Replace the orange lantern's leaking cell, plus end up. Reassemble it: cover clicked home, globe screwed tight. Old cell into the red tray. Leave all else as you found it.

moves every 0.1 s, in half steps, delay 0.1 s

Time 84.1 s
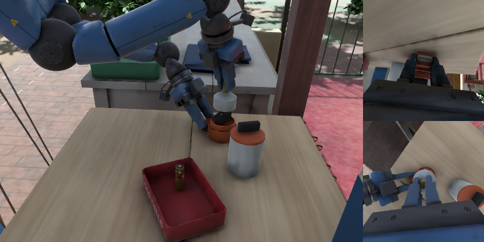C530 R528576424524594524571500429014e438541394 L519608432551571451569500573032e413548478

hold
R496516498500502500500
R494532497
R496542498
R498540498
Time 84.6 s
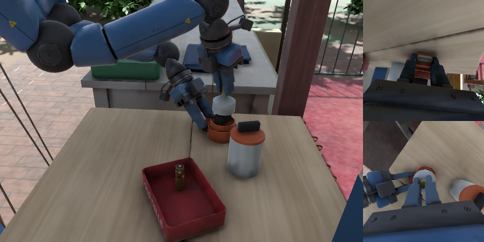C530 R527580424524594524570500429014e436542393 L519608432551571451569500573032e413548478

R498534500
R500524500
R500512500
hold
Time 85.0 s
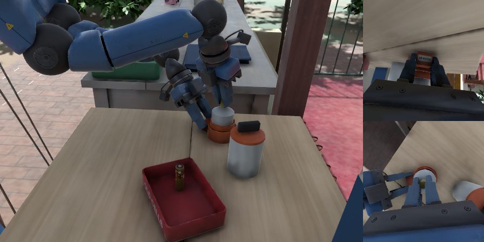C530 R527587424525594524570500429014e435543393 L519608432551571451569500572032e413548478

hold
R498500500500500500540
R498500500500500500540
R500500500500500500540
R500500500500500502540
R500500500500500502540
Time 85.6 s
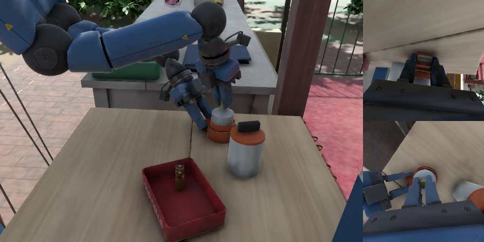C530 R527587424525594524570500429014e435543393 L519608432551571451569500572032e413548478

R500500500500500500540
R500500500500500500540
R500500500500500500540
hold
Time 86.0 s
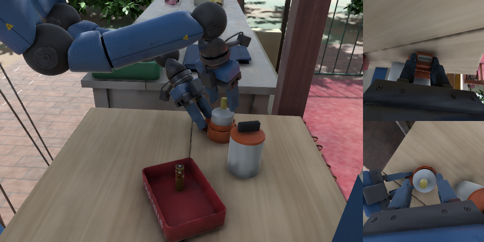C530 R527588424524594524570500429054e435543393 L519608432551571451569500573032e413548478

hold
hold
hold
R498488500
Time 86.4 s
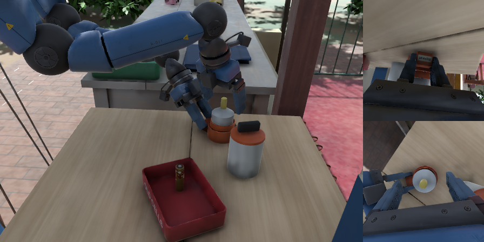C530 R527588424524594524570500429094e435543393 L519608432551571451569500573032e413548478

R498468500
R501454494496492498500
R506448485492482495500
R507452473487462493500
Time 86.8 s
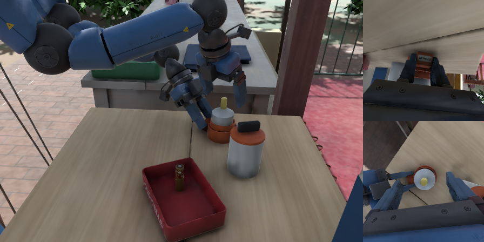C530 R527582423524594524572499430094e436542393 L519608432551571451569500573032e413548478

R511462459477434489500
R511474453469414487500
R511480455467408486500
R509488459469406489500
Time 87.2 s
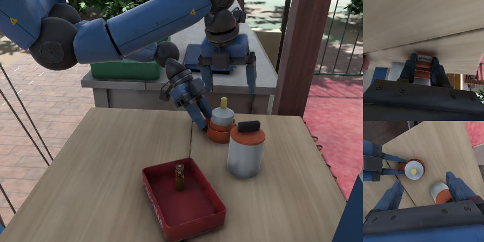C530 R529573415522596519594484470094e440539391 L519608432551571451569500573032e413548478

R509490459469406489500
R511492459471404491500
R510496461471404493500
R511498459472404495500
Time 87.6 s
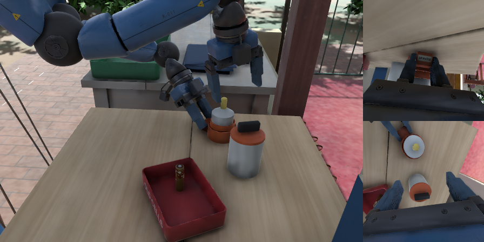C530 R531571406519597512587478543094e444536389 L519608432551571451569500573032e413548478

R509500455472404497500
R509504451474408499500
R512512449476414499500
R511520455482432500500
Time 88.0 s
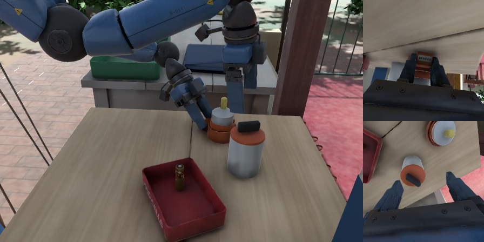C530 R533571396516599504535490593094e447534387 L519608432551571451569500573032e413548478

R507526471490458501500
R504520486496482500500
R501510494498494500500
hold
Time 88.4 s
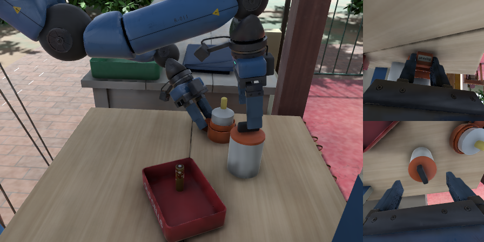C530 R535576389515599501501499600094e448533385 L519608432551571451569500573032e413548478

hold
R502512502499502506500
R502530502501502512500
R502542502500500518500
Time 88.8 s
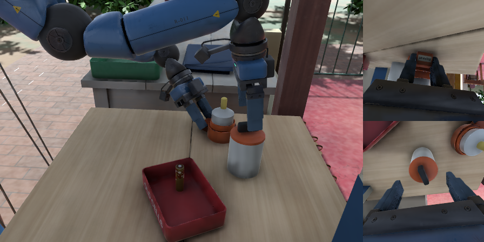C530 R535578389513599500500500600094e449532385 L519608432551571451569500573032e413548478

R502548500498500520500
R500548500498500514500
R498548500
R498542500
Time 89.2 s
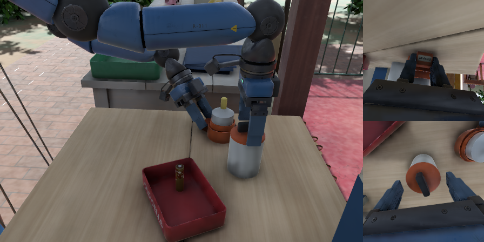C530 R536588389500600500501500600094e456523385 L519608432551571451569500573032e413548478

R498534500
R500518500
hold
hold
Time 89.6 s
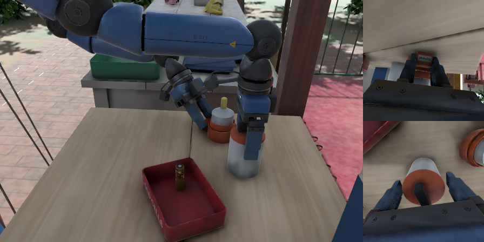C530 R535596389500600500501500600094e457522385 L519608432551571451569500573032e413548478

hold
R500500500500500500474
hold
hold
hold
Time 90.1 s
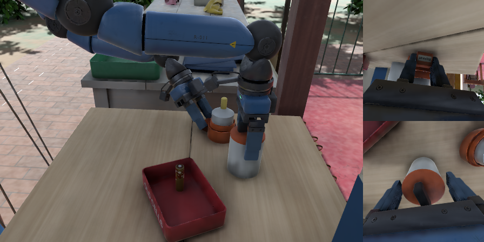C530 R535596389500600500501500600094e457521385 L519608432551571451569500573032e413548478

hold
hold
R500496500
R500478502500498500500
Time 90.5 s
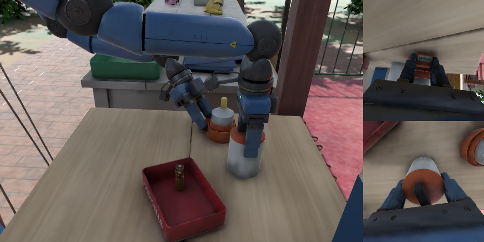C530 R535596389500600500501500600075e457521385 L519608432551571451569500573032e413548478

R498458504500490500491
R497442512500462500500
R494432519500432500500
R493434525500412500500
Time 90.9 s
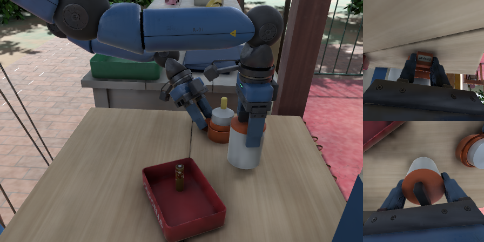C530 R535588390500600500487500599075e455524386 L519608432551571451569500573032e413548478

R491444529500402500500
R491454531500398500500
R491460529498398498500
R487464529497398494500
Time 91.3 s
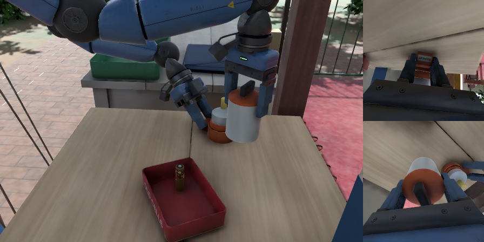C530 R534575396501600500425500566075e454525388 L519608432551571451569500573032e413548478

R483466530497398488500
R481468530496398481500
R479470530492400477500
R478474532490402477500
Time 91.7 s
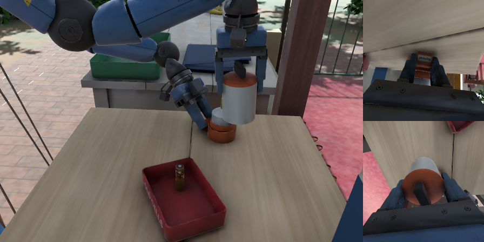C530 R530567403510599501401510495075e448531391 L519608432551571451569500573032e413548478

R478474536486400478500
R477474544482400480500
R479476548482404482500
R482486552485420488500
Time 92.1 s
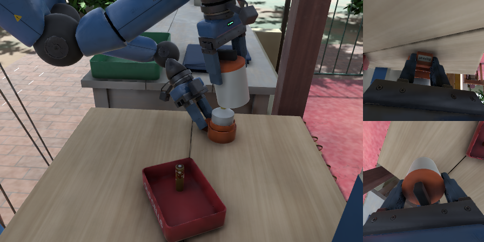C530 R525561411525597505434520427075e440539394 L519608432552571451569500573032e413548478

R486502551486440496500
R498518538487458509500
R508532521490470521500
R515542510489468529500
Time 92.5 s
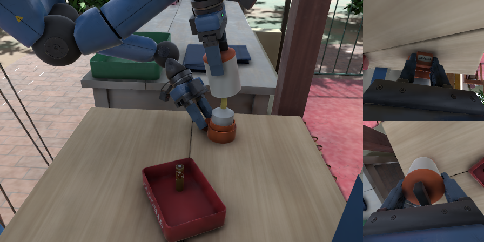C530 R523562421524597506477512403075e439539398 L519608432551571451569500573032e413548478

R520546504487458531500
R514540502489460523500
R506530501495470511500
R500516502498484504500
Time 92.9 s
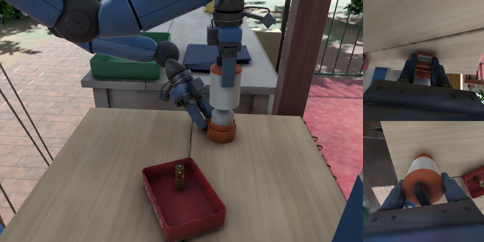C530 R526571423502600501503501400075e449528401 L519608432551571451569500573032e413548478

hold
hold
hold
R500514500
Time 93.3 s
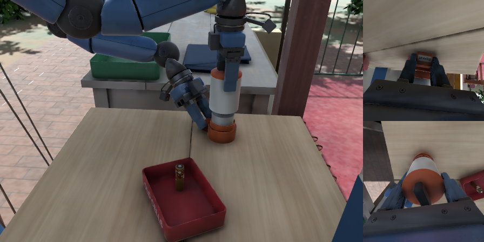C530 R526573423500600500511500401075e450527401 L519608432551571451569500573032e413548478

R500526500
R500534498
R500536498
R500532500
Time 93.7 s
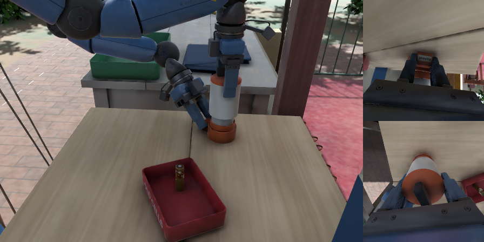C530 R526578423500600500510500401075e450528401 L519608432551571451569500573032e413548478

R500522500
R500516500
R500516500500504500500
R498510498498522500500
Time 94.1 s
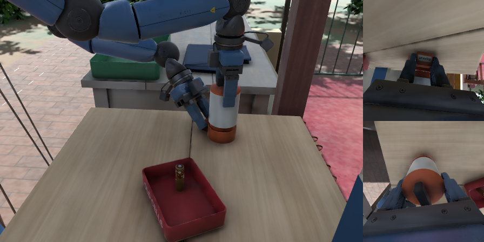C530 R526584423500600501511501401075e449528401 L519608432552571451569500573032e413548478

R498504498500546500500
R498504498500574500500
R498506498500594502500
R498506498500604502500
